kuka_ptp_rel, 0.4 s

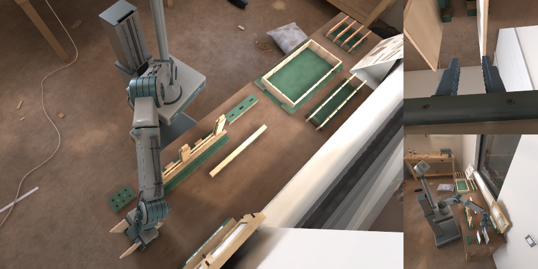R joints 56 43 8 68 -37 55 -110, 426 -601 193, -11 -50 -86, 98 -22 0, 30. Torso joints 472. Base. Camera 560 -458 1041, -19 35 -92, 81 59 5

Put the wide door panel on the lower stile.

PTP_REL {A1 -1.18, A2 2.92, A3 -0.33, A4 -2.66, A5 -0.34, A6 0.18, A7 0.84}
